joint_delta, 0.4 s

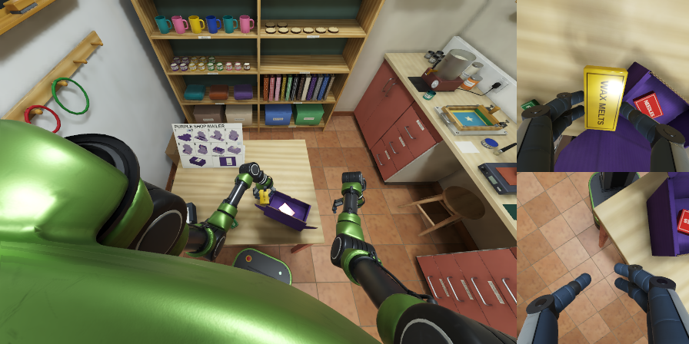R joints 1 20 61 -34 -97 -90, 516 -272 914, -25 11 -96, 10 99 8, 32, tips 0 -25 145, 12 24 147, -12 24 147. L joints -1 -1 87 40 -77 114, 453 137 908, -14 -7 -99, 44 -90 0, 45, tips 0 31 145, 12 -32 146, -12 -32 147. Torso joints 822. Base. Camera 96 25 1812, 46 19 -86, 38 -93 0

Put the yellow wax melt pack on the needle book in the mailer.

R500499501500500500499t500500500i500500500m500500500 L321588392512447420485t500490498i500509499m500508499 B500500500
